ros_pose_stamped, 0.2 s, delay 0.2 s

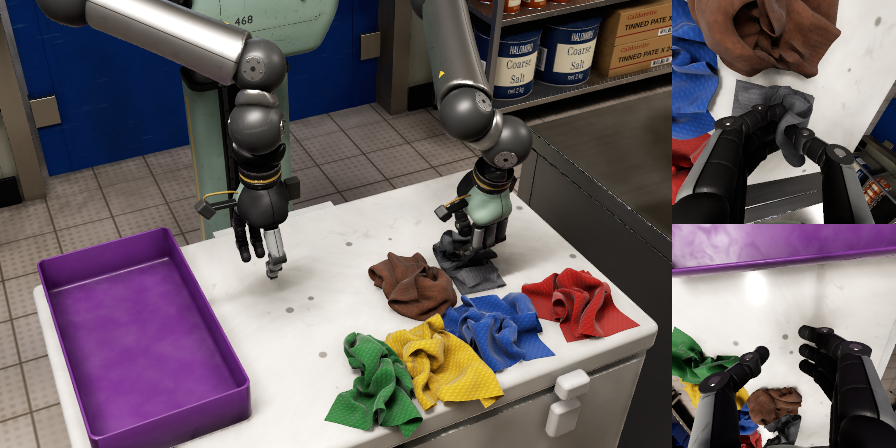R 588 -202 971, -1 0 -100, -100 1 1, 34, tips 0 -26 145, 23 25 147, 0 25 147, -23 25 147. L 626 140 924, -29 1 -96, -95 -7 29, 4, tips 0 8 142, 23 -7 145, 0 -13 146, -23 -7 144. Base. Camera 1524 -527 1780, -72 34 -60, 43 90 0
right_pose: {position: {x: 0.5880, y: -0.2015, z: 0.9714}, orientation: {x: 0.705, y: -0.709, z: -0.003, w: 0.003}}
right_gripper: {position: 0.0337}
right_thumb: {thumb_x: 0.0000, thumb_y: -0.0264, thumb_z: 0.1450}
right_index: {index_x: 0.0230, index_y: 0.0252, index_z: 0.1469}
right_middle: {middle_x: 0.0000, middle_y: 0.0251, middle_z: 0.1466}
right_ring: {ring_x: -0.0230, ring_y: 0.0248, ring_z: 0.1467}
left_pose: {position: {x: 0.6261, y: 0.1403, z: 0.9237}, orientation: {x: 0.724, y: -0.674, z: -0.112, w: 0.094}}
left_gripper: {position: 0.0037}
left_thumb: {thumb_x: 0.0000, thumb_y: 0.0084, thumb_z: 0.1424}
left_index: {index_x: 0.0230, index_y: -0.0073, index_z: 0.1446}
left_middle: {middle_x: 0.0000, middle_y: -0.0130, middle_z: 0.1465}
left_ring: {ring_x: -0.0230, ring_y: -0.0075, ring_z: 0.1444}
base: {forward: 0.0000, left: 0.0000, turn_left: 0.000}

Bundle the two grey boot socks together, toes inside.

right_pose: {position: {x: 0.5881, y: -0.2018, z: 0.9711}, orientation: {x: 0.705, y: -0.709, z: -0.003, w: 0.003}}
right_gripper: {position: 0.0340}
right_thumb: {thumb_x: 0.0000, thumb_y: -0.0257, thumb_z: 0.1450}
right_index: {index_x: 0.0230, index_y: 0.0253, index_z: 0.1469}
right_middle: {middle_x: 0.0000, middle_y: 0.0252, middle_z: 0.1465}
right_ring: {ring_x: -0.0230, ring_y: 0.0243, ring_z: 0.1470}
left_pose: {position: {x: 0.6283, y: 0.1405, z: 0.9206}, orientation: {x: 0.725, y: -0.675, z: -0.106, w: 0.089}}
left_gripper: {position: 0.0000}
left_thumb: {thumb_x: 0.0000, thumb_y: 0.0016, thumb_z: 0.1394}
left_index: {index_x: 0.0230, index_y: -0.0054, index_z: 0.1439}
left_middle: {middle_x: 0.0000, middle_y: -0.0054, middle_z: 0.1437}
left_ring: {ring_x: -0.0230, ring_y: -0.0062, ring_z: 0.1438}
base: {forward: -0.0002, left: 0.0000, turn_left: 0.000}
